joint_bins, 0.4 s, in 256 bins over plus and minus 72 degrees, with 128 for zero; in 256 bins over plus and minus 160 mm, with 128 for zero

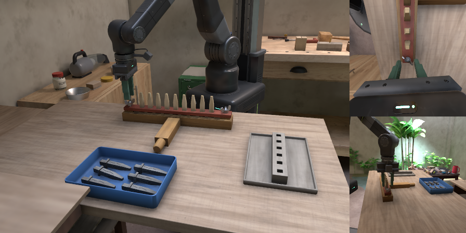R joints 6 34 94 0 53 54, 504 -116 98, 0 0 -100, 87 50 0, 36. Torso joints 462. Base. Camera 1161 692 469, -68 -61 -41, -65 76 -4

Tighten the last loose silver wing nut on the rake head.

128 128 128 128 128 41 83 128 128 128 128
